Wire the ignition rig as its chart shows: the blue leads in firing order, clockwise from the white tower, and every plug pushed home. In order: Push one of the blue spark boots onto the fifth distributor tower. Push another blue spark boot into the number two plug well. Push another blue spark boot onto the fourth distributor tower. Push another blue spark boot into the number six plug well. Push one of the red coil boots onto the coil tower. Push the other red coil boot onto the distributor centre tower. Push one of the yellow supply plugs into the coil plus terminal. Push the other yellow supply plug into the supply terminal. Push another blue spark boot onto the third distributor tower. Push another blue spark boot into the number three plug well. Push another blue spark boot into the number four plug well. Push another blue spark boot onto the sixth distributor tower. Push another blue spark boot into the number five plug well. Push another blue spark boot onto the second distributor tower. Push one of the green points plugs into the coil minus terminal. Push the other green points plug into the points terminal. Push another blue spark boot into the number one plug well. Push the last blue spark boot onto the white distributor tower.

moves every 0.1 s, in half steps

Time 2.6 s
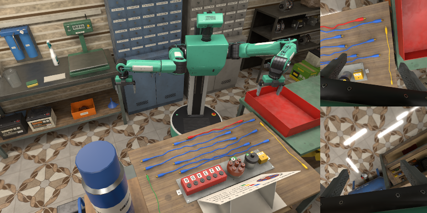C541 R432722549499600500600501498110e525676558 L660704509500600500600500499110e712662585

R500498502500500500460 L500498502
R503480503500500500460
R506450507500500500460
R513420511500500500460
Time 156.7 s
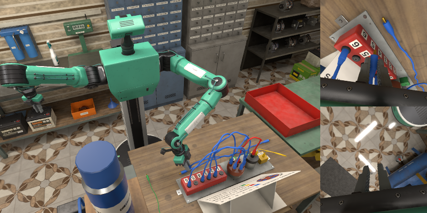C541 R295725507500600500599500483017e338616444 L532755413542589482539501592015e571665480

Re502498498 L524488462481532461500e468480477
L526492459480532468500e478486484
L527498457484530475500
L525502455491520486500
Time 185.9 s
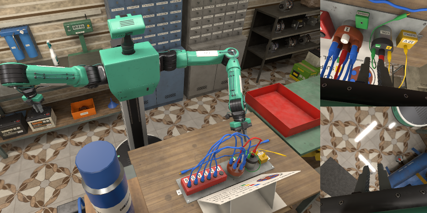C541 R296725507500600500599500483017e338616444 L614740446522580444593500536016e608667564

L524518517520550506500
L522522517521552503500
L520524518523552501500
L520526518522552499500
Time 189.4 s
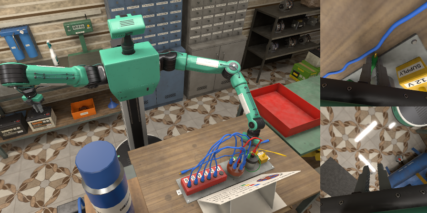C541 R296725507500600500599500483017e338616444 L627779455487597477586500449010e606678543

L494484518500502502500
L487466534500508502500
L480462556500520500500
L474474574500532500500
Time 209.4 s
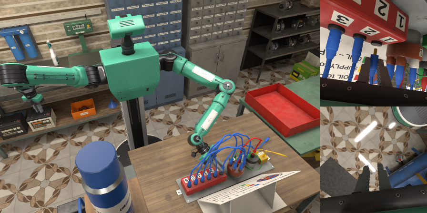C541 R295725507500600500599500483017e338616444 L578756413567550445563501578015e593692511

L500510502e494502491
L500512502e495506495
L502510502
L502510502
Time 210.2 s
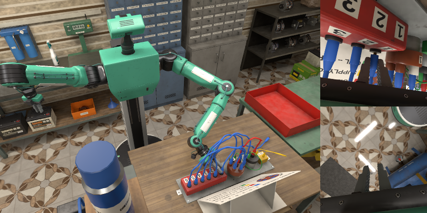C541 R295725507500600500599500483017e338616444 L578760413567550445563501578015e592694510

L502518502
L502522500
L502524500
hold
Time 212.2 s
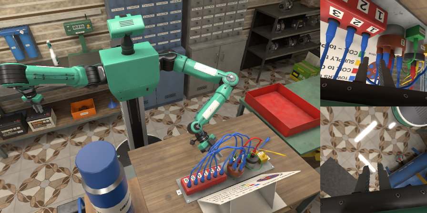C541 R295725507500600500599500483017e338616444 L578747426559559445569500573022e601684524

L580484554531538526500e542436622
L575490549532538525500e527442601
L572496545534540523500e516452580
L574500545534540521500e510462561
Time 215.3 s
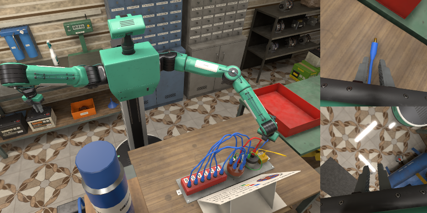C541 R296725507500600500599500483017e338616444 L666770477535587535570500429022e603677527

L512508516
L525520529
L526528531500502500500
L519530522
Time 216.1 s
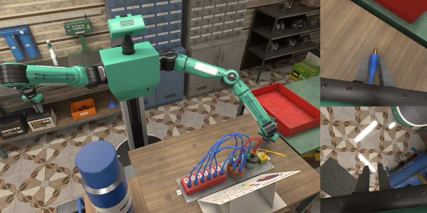C541 R296725507500600500599500483017e338616445 L672779483535587535569500428022e601684526

L498506500
L500506502
hold
hold
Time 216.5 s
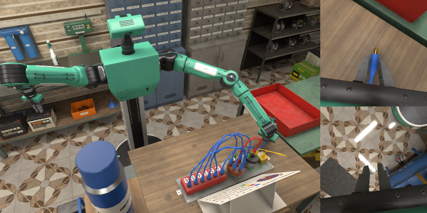C541 R295725507500600500599500483017e338616444 L672780483536587534569500428021e601685526

L498506502500500500479
hold
hold
hold
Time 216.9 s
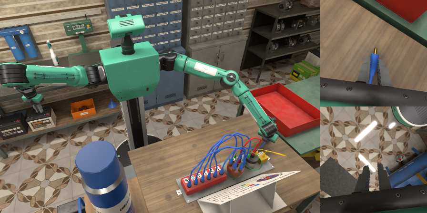C541 R295725507500600500599500483017e338616444 L672780483536587535569500428015e601685526

hold
hold
L497502503
L482484500495500505500
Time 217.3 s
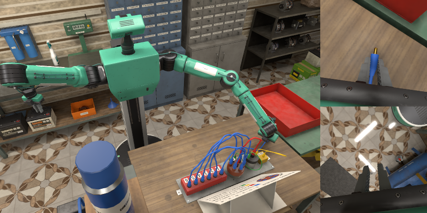C541 R295725507500600500599500483017e338616444 L672780483536587534569500428015e601685526

L460464497489500513500
L430450489479500523500e526446570
L399450482470500531500e525446581
L387452474464498539500
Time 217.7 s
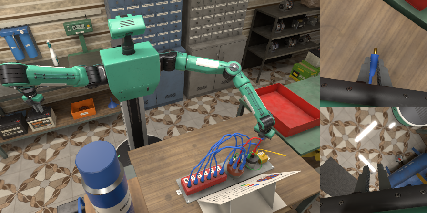C541 R296724507500600500599500483017e338616445 L658772481523595521569499428015e606675540

L388456466462496541500
L389458455460494542500
L388454448460490540500
L388448441460486540500
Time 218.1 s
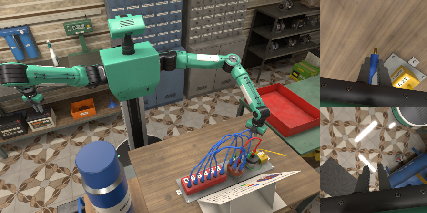C541 R296724507500600500599500483017e338616444 L635763471495600494573499431015e608672555

L393442434459482538500e501492533
L402440428459482536500
L409438424457482535500
L417442423456482533500
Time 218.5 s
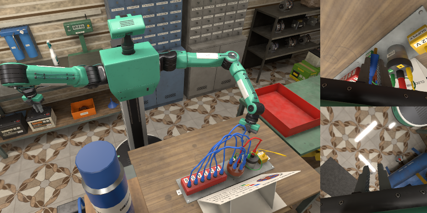C541 R296725507500600500599500483017e338616444 L615751456474589463581500441015e608671561

L426444420456482531500
L435450421455482529500
L445458422455482527500e499516494
L457476428458484524500
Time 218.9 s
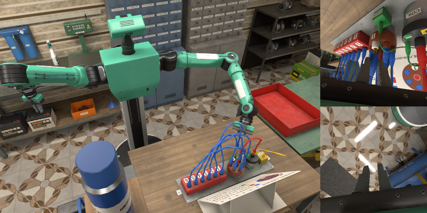C541 R296724507500600500599500483017e338616444 L602742442465570438587500451015e608674562

L467496436465486518500
L480522455476488512500
L490536476487494505500
L496528493
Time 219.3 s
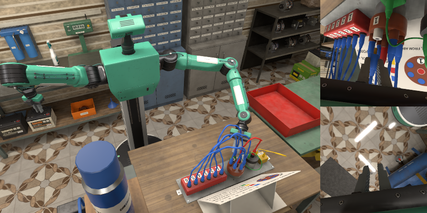C541 R296725507500600500599500483017e338616444 L597744430464551422591500459015e607682558

hold
L498498502500498500500
hold
hold
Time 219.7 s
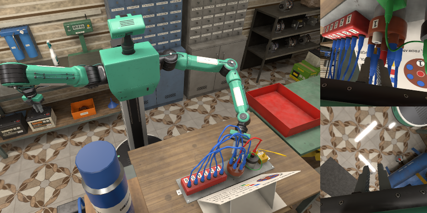C541 R296725507500600500599500483017e338616444 L597746429465550421592500460015e607683558

Le498512500
L498502500
L498506500
L498506498498500500500
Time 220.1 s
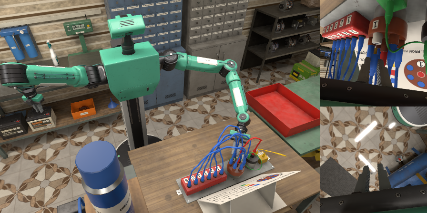C541 R296725507500600500599500483017e338616444 L596747429465550421591500460015e606685558

L498510500
L498510502
L500510502
L498510502e497516497
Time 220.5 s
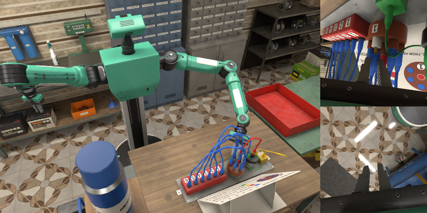C541 R296725507500600500599500483017e338616444 L596749429465549420591500459015e606686558

L498510502e497518495
L498512500e497514495
L498514500e497514495
L498516498
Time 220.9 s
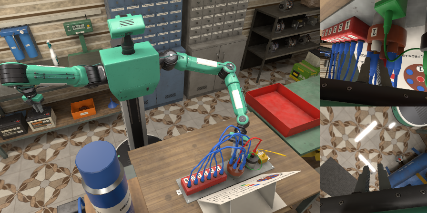C541 R295725507500600500599500483017e338616444 L596751429465549420591500460015e605689558

L498516498
L498518498
L498522498
L498522498
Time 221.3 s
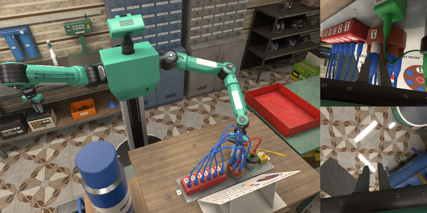C541 R295725507500600500599500483017e338616444 L596752429465548420591500460015e605691558

hold
hold
hold
L498508500
L500502502502500500510e498506502
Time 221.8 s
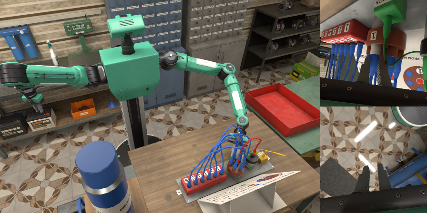C541 R295725507500600500599500483017e338616444 L596753429465548420591500460015e605691558

L500502502502500500507e498506502
Le500502498
hold
L499494506
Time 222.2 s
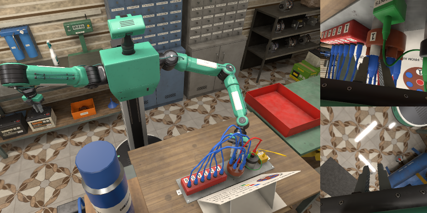C541 R296725507500600500599500483017e338616444 L596753429465549420591500460022e605692558

L503490514
L509482523
L517466539
L523450554502502500500
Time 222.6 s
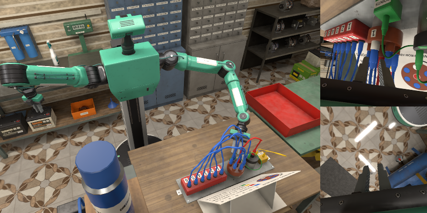C541 R296725507500600500599500483017e338616444 L599748435465549420591500460022e606689563

L518426551505506497500
L505406540511512495500
L487408532522522489500
L476420530532532480500
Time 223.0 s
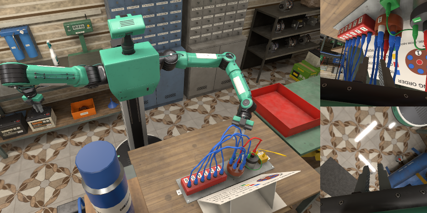C541 R296725507500600500599500483017e338616444 L599730443460560431586500449022e607678571

L468436530537538475500
L462448533537538471528
L454452539534538470500
L449452545533538466500
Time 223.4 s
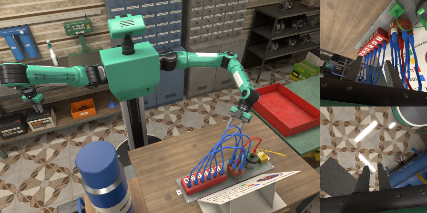C541 R296724507500600500599500483017e338616444 L592721449459581457572499430047e608673566

L442452550531538464500
L438452553528538463500e503478467
L437454557526538461500e502476465
L436452560524538460500e502476463
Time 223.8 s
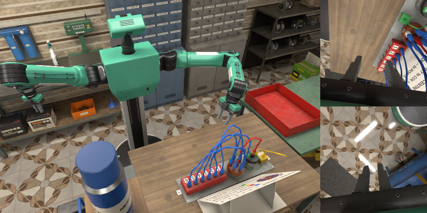C541 R296725507500600500599500483017e338616445 L578710462478597487548499412050e608669560

L437452564520536461500
L437450566515534466500
L442456562511524477500
L451464556507514486500
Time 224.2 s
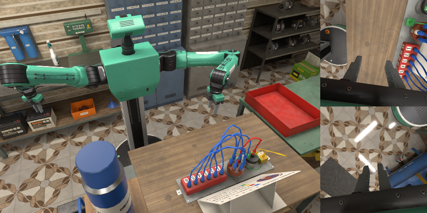C541 R295725507500600500599500483017e338616444 L567701473497600498530499405050e608665556

L471480535
L489492513
hold
hold
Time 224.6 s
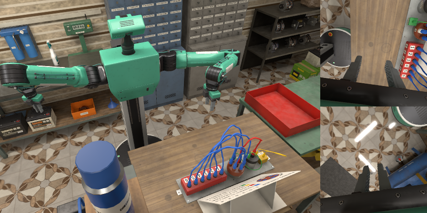C541 R296725507500600500599500483017e338616444 L564699477500600500528500404050e608664556

hold
hold
hold
hold
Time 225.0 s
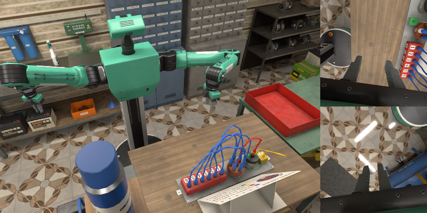C541 R295725507500600500599500483017e338616444 L563699477500600500528500404050e608664556

hold
hold
hold
hold
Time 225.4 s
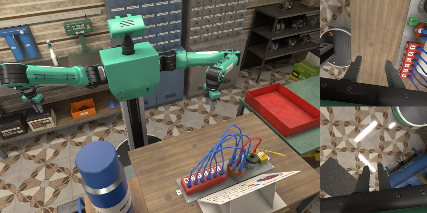C541 R296725507500600500599500483017e338616444 L563699477500600500528500404050e608664556

hold
hold
hold
hold
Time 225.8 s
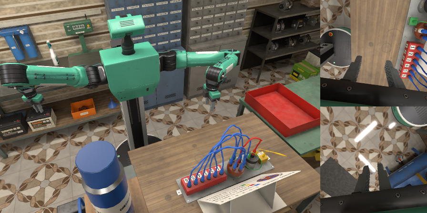C541 R296725507500600500599500483017e338616444 L563699477500600500528500404050e608664556

done
